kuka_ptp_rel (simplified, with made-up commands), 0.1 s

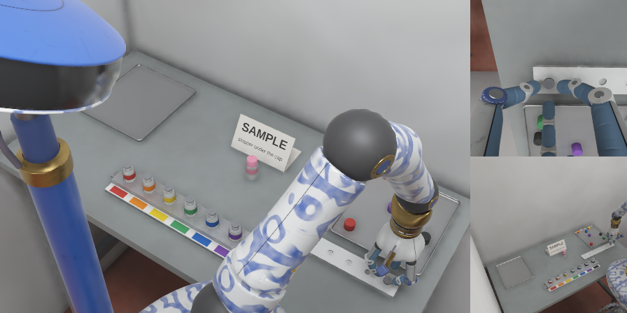R joints 29 31 9 117 -8 33 -74, 438 -147 51, 0 0 -100, 50 86 0, 26, tips 0 -21 147, 19 11 147, -18 11 146. Torso joints 574. Base. Camera -327 -278 1134, 57 39 -72, 55 -83 0

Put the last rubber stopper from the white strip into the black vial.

PTP_REL {A1 -0.08, A2 1.00, A3 -0.23, A4 0.06, A5 -0.27, A6 -1.04, A7 0.11}
GRIP(26.1)
